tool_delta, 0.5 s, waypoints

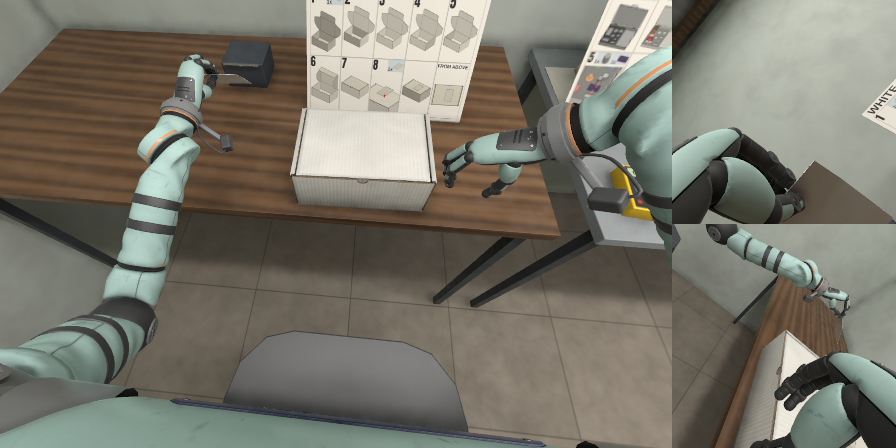R 194 351 252, 0 100 5, -91 -2 41, 40, tips 13 13 105, 18 66 106, 4 66 106. L -250 359 533, 8 47 88, -5 88 -47, 0, tips 13 -34 103, 18 -42 104, 3 -42 105. Base. Head 6 54. Camera 568, -1 88 47, 100 1 0

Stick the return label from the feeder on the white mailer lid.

R404545514502508480499t500499499i500500500m500500500 L683519452500499502500t500492497i499506497m500504497 B500500500
